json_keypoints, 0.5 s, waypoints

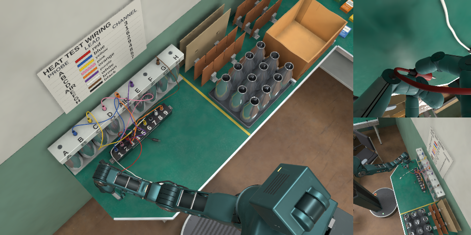R 547 107 29, -41 -18 -89, -82 -36 45, 22, tips 0 29 105, 12 7 135, -12 7 135. Base. Camera 204 224 1505, 21 -33 -92, -84 -54 1
{"arm": {"points": [596.4, 129.3, 135.8, 563.9, 114.8, 19.3, 529.9, 99.7, 38.1], "thumb": [0.0, 29.2, 104.6], "index": [12.2, 7.0, 134.7], "middle": [-12.2, 7.1, 134.8]}, "base": [0.0, 0.0, 0.000]}

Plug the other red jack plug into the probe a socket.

{"arm": {"points": [602.3, 99.9, 222.4, 624.7, 114.8, 104.7, 601.1, 101.3, 101.7], "thumb": [0.0, 29.3, 104.5], "index": [4.6, 2.8, 128.4], "middle": [-4.6, 2.8, 128.3]}}
